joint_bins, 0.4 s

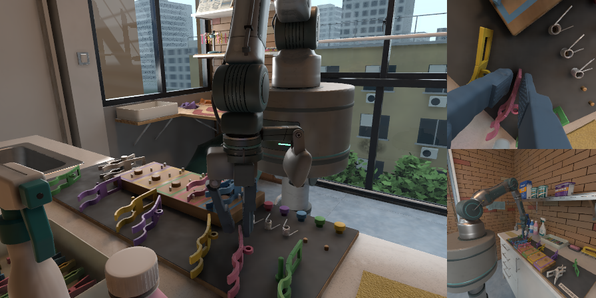R joints -15 55 100 -1 24 -22, 562 143 53, 0 0 -100, -61 80 0, 15. Torso joints 411. Base. Camera 967 414 347, -76 -58 -28, -60 80 -3

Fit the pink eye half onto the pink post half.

128 132 126 128 125 128 42 128 128 128 128
